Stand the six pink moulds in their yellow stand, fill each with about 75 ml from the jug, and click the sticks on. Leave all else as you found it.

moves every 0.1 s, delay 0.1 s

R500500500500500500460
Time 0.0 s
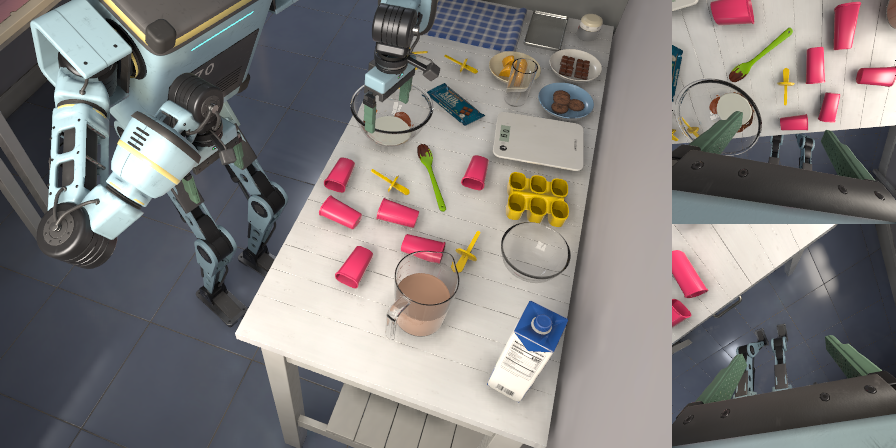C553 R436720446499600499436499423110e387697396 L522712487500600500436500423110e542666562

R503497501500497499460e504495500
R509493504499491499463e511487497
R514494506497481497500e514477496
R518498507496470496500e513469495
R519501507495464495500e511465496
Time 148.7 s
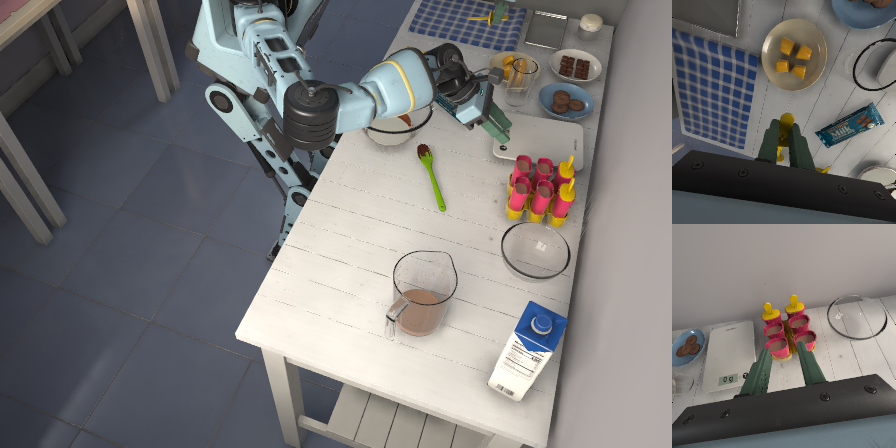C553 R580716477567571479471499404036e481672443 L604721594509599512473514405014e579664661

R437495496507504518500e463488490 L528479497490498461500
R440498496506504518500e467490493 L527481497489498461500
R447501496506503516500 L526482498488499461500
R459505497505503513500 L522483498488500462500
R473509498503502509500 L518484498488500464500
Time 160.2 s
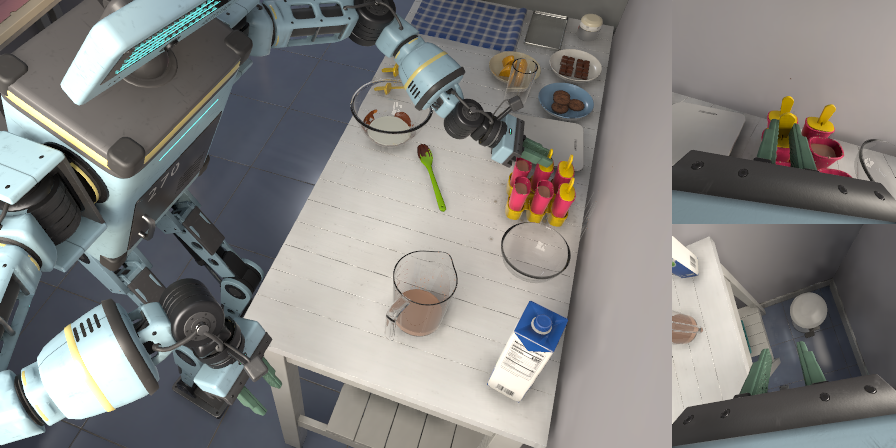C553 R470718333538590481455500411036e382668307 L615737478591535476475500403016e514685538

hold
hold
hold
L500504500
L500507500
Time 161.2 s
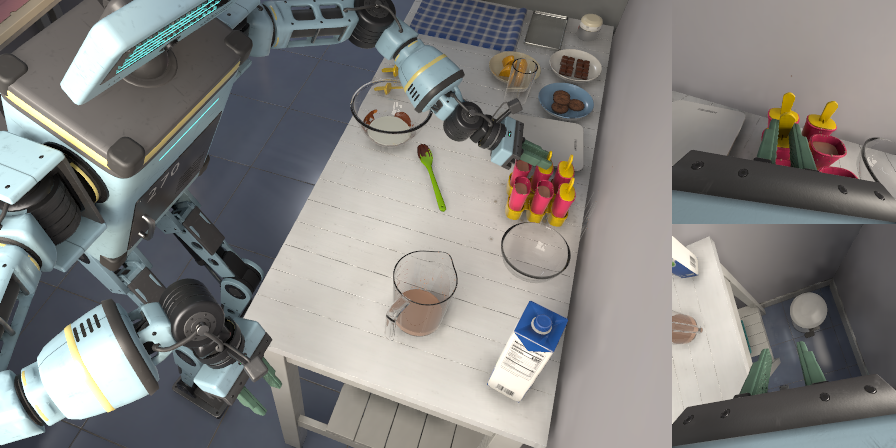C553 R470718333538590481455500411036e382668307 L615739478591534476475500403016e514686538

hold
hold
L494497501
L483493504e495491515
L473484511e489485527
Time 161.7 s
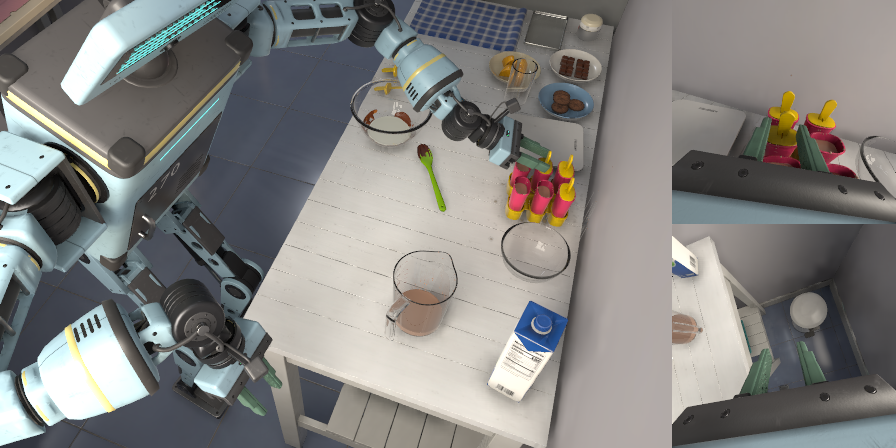C553 R470718333538590481455500411036e382668307 L613738478591534476475500403036e514686539

L466474518e481482537
L464468527495498503500e474481543
L465470536486495507500e467483546
L467476543478492510500
L469480548473489512500
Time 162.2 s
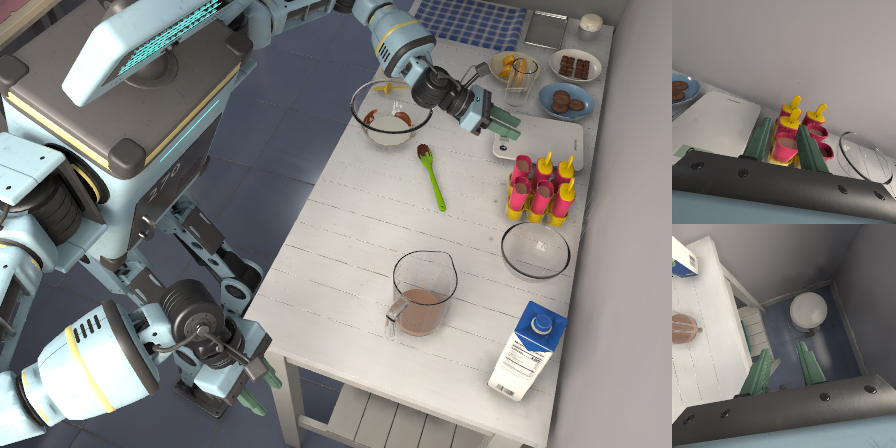C553 R470718333538591481455500411036e382669307 L595724492590537476481485403036e502677558

L471485552470487514500
L471488553469486514500
L472491554470485514500
L473494554471485514500
L473496555471484514500
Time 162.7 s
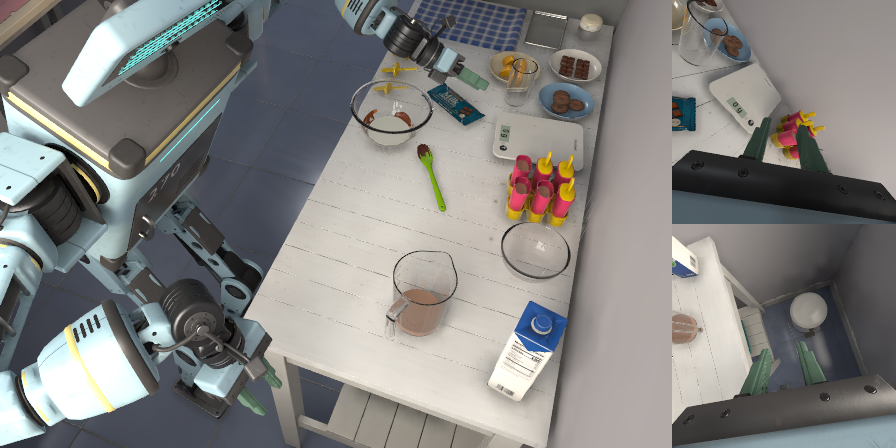C553 R470718333538590481455500411036e382669307 L579717520585546476515435426036e476673578

L474498555471484514500
L476499551473484513500e460488510
L480501544478486512500e469487506
L482503539480487511500e476483503
L482503539481486510500e477484502
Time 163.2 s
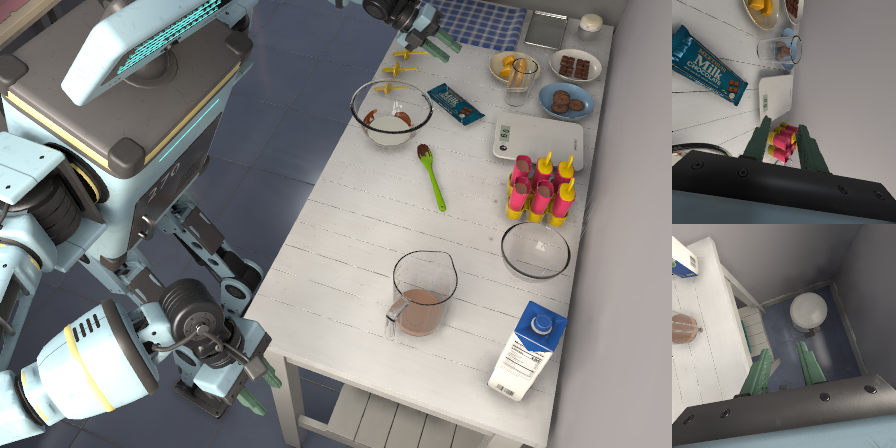C553 R470718333538590481455500411036e382669307 L565717547580554476548417473036e452666585

L482503540481486510500e477497502
L481505542479485511500e474511503
L479507545477483512500e475516502
L477509551474480514500e477514501
L475512554473478515500e482511500
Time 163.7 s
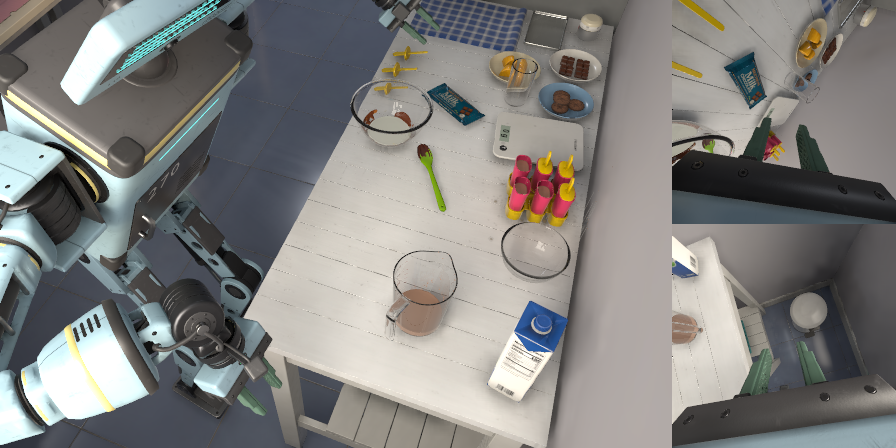C553 R470718333538591481455500411036e382668307 L554719571576561476565428523036e439667586

L475513554473477515500e489509500
L476517553474476515500
L479519551475475515500
L480525550476474516500
L483528545477475515500
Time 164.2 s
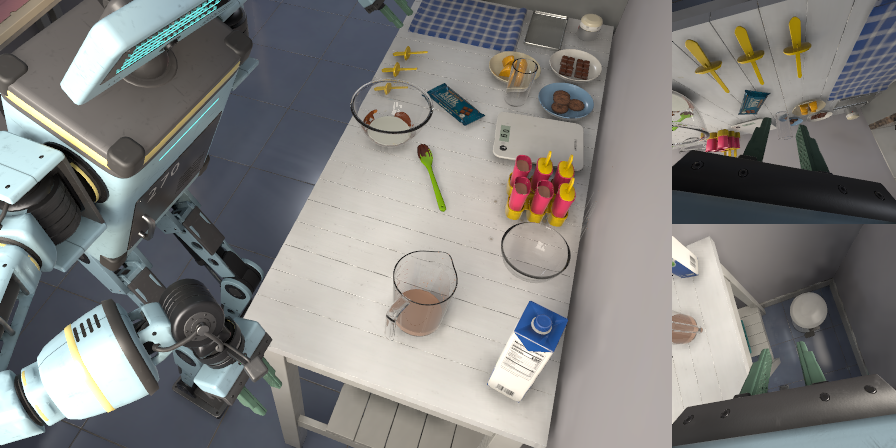C553 R470718333538590481455500411036e382668307 L541728600568569476556472578036e433671586

L487532537482480511500
L493534527489487507500
L498531515496494504500
L502524506499498501500
L502513501
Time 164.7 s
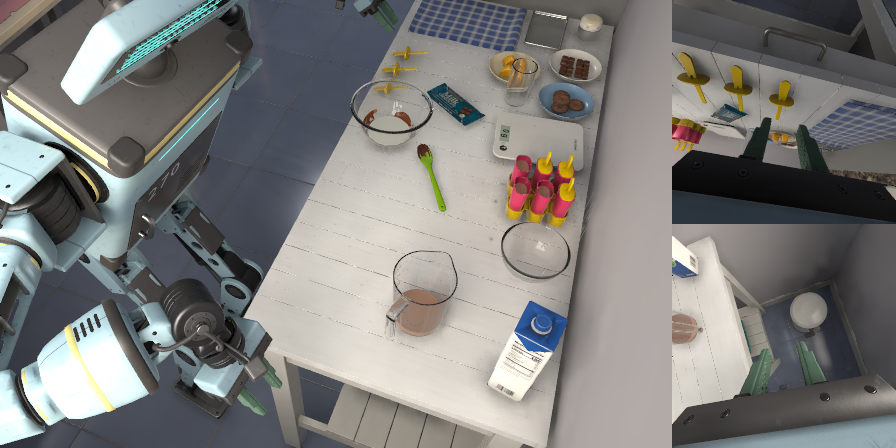C553 R470718333538590481455500411036e382668307 L537745615563574476535500594036e442677586

hold
L500500500
hold
hold
hold
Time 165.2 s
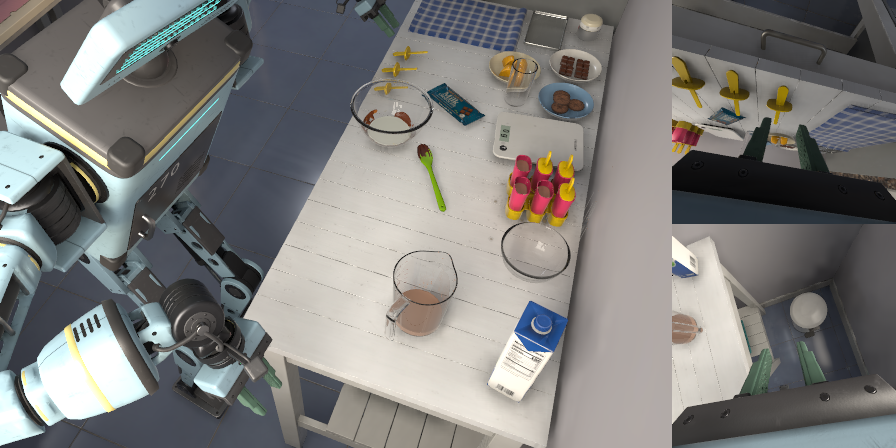C553 R470718333538590481455500411036e382668307 L537747615564573477534500594036e443679586

Re500500500 L505512495501500501500e503511499
L510524490e507518497
L513529489
L513530491
L512526493e513521494
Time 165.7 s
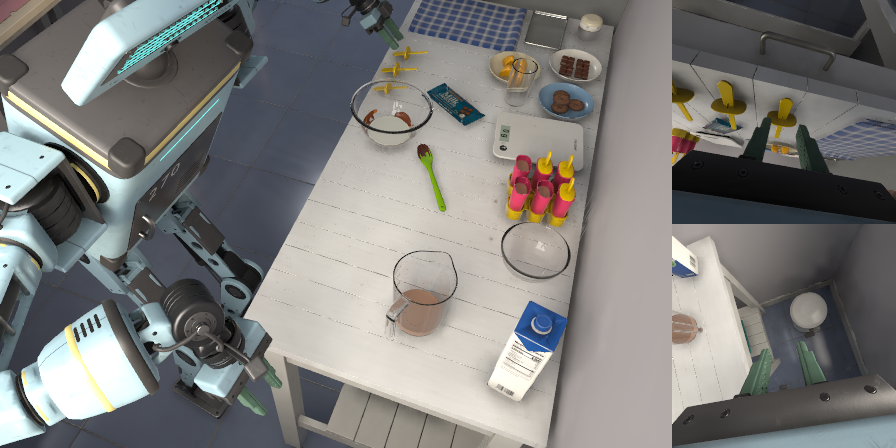C553 R470718333538590481455500411036e382668307 L542758611563574477534500594036e448687585

L509520495e509521494
L504512497e506512497
Le501503499
hold
hold
